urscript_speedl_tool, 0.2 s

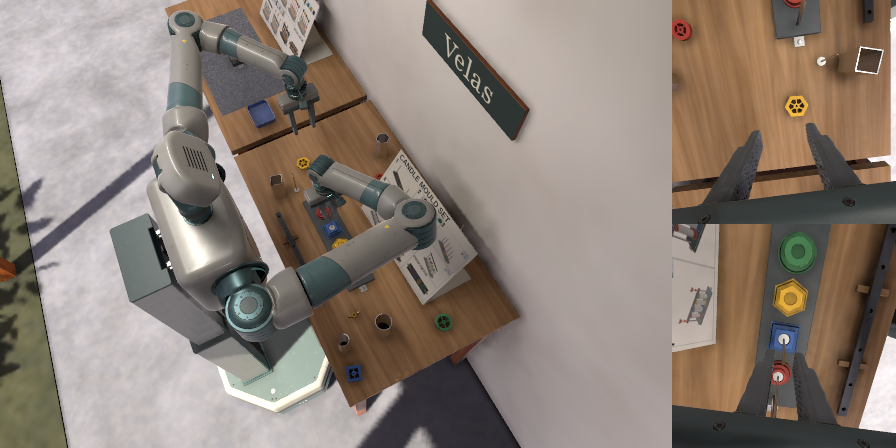R -101 1342 716, 0 100 0, -90 0 -44, 24. L -188 1270 1023, 1 100 -2, -89 -1 -45, 56. Base. Camera 2335, -5 89 45, 100 6 0

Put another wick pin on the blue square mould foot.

speedl(in_tool([0.030, -0.008, -0.073, 0.00, 0.00, 0.00]), a=5) # right
rq_move(208) # right
speedl(in_tool([0.153, -0.075, -0.042, -0.15, 0.37, -0.10]), a=5) # left
rq_move(143) # left
set_base([0.000, 0.000, 0.00])
